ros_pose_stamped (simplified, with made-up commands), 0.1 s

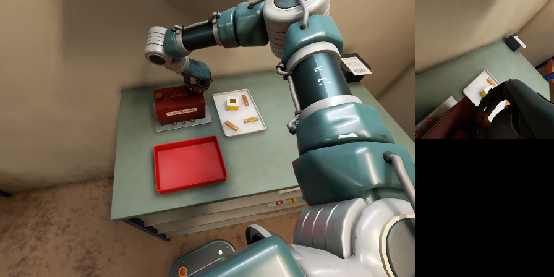R 609 -211 120, 0 1 -100, 4 -100 -1, 20, tips 17 28 124, 24 62 126, 6 62 125, -10 40 62, -21 39 56. Base. Head -24 57. Camera 119 -31 605, 49 -22 -84, -41 -91 0
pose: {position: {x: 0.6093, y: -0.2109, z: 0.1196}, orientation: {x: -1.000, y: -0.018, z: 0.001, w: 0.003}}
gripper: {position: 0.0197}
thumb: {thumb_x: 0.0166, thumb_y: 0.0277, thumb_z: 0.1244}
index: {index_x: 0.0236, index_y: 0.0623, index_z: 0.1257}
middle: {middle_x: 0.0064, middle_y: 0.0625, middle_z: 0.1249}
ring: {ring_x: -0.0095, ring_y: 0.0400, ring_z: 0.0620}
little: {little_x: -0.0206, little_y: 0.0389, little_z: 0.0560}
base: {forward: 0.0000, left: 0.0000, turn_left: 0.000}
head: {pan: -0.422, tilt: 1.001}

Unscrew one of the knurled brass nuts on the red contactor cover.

pose: {position: {x: 0.6094, y: -0.2116, z: 0.1199}, orientation: {x: -0.962, y: -0.272, z: 0.002, w: 0.003}}
gripper: {position: 0.0047}
thumb: {thumb_x: 0.0152, thumb_y: 0.0393, thumb_z: 0.1213}
index: {index_x: 0.0226, index_y: 0.0563, index_z: 0.1236}
middle: {middle_x: 0.0063, middle_y: 0.0592, middle_z: 0.1238}
ring: {ring_x: -0.0095, ring_y: 0.0400, ring_z: 0.0590}
little: {little_x: -0.0199, little_y: 0.0389, little_z: 0.0541}
base: {forward: -0.0001, left: 0.0000, turn_left: 0.000}
